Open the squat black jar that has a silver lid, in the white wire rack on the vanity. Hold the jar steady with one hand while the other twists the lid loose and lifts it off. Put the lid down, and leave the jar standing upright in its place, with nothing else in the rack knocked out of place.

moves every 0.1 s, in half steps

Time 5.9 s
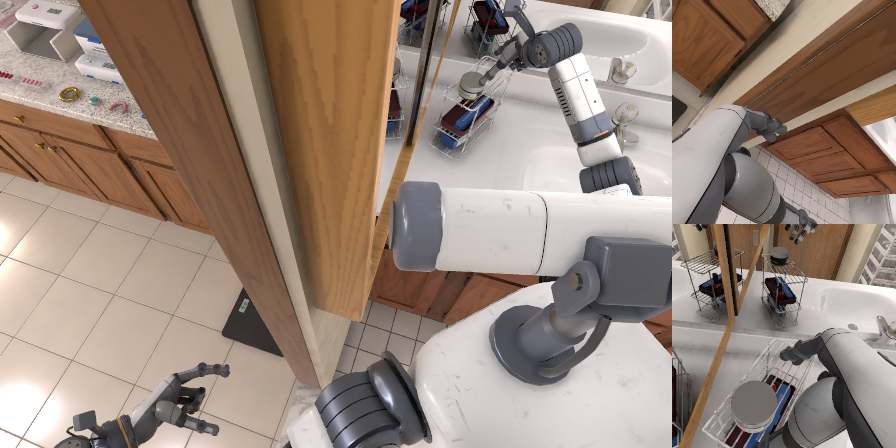C559 R589656448458587528555500583090t515494624i523597627m506601626r490540566l478539560e619648360 L444693278598521498506466406092t515507624i523400626m506400625r490460566l479461560e455657230

R489530508t500505500i500502499m500496500
R484540512t500503500i500504498m500495500
R482542513t500503500
R483538510t500504500m500495500
R484532509i501509498m500495500
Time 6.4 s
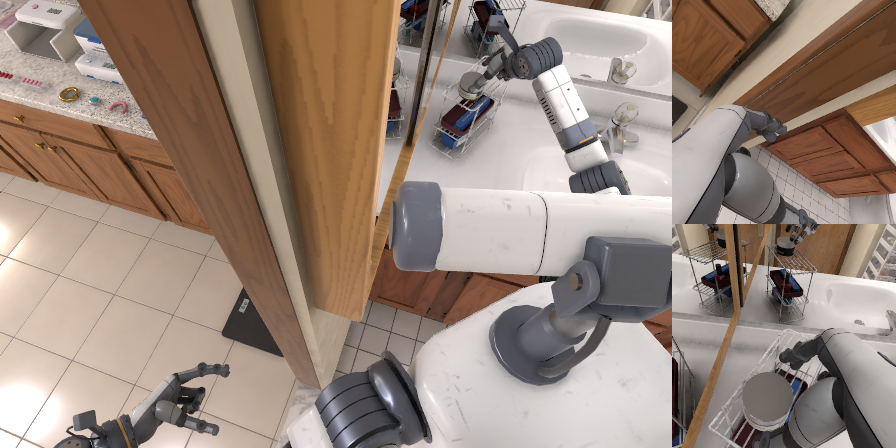C559 R585665451459587527555500583079t515501625i523595627m506594625r490540566l478539560e616652360 L444693278598521498506466406092t515507624i523400626m506400625r490460566l479461560e455657230

R489526508t500503500m500495500
R490522507t500503500m500495500
R495514503m500495500
Rt500503500m500495500
Rt500503500m500495500
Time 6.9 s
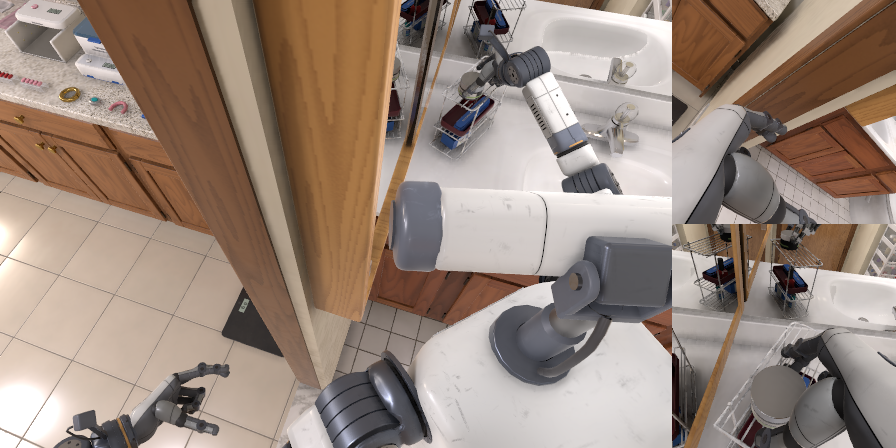C559 R583670453459587528556500583074t515505625i524602626m506586626r490540566l478539560e614654360 L444693278598521498506466406092t515507624i523400626m506400625r490460566l479461560e455657230

Rm500495500
Rt500503500m500495500
Rm500495500
Rt500502500m500495500
Rt500503500m500499500
